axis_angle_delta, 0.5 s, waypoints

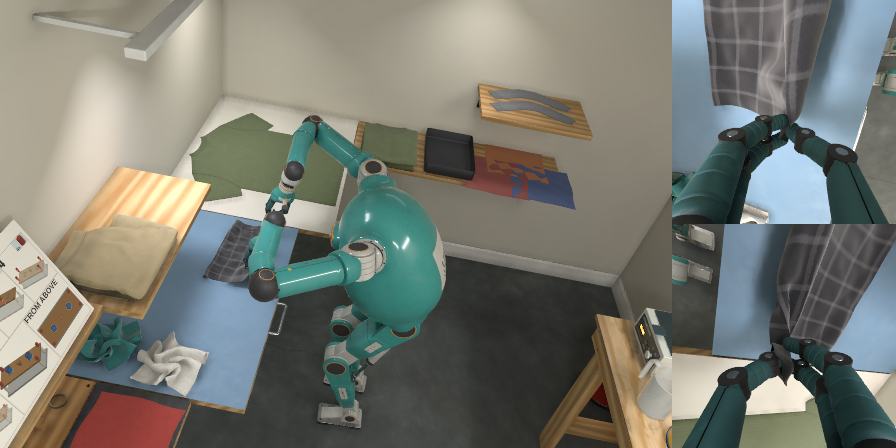R 421 -120 918, 27 0 -96, 90 35 25, 0, tips 0 -3 145, 12 7 147, -12 0 147. L 433 141 893, 27 0 -96, -96 1 -27, 0, tips 0 9 146, 12 -2 145, -12 -2 146. Base. Camera 124 1560 2351, 3 -77 -64, -98 -14 13

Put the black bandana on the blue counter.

right position: -8.4 0.0 -7.3; rotation: 0.04 1.00 0.01 7.3; gripper: 0.1; thumb: 0.0 2.2 -1.4; index: 0.0 -1.9 -0.9; middle: 0.0 -1.7 -1.0
left position: -6.6 0.0 -5.6; rotation: 0.01 1.00 -0.01 6.9; thumb: 0.0 -2.4 -1.4; index: 0.0 1.6 -0.8; middle: 0.0 1.8 -1.0
